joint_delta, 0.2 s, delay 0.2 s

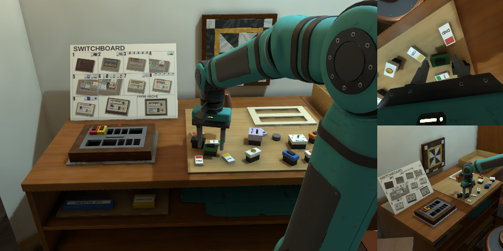R joints -25 -13 127 0 66 30, 455 180 825, 0 0 -100, 10 100 0, 57. Camera -379 145 1318, 88 11 -46, 12 -99 -1

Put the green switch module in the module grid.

R499501500500500501460
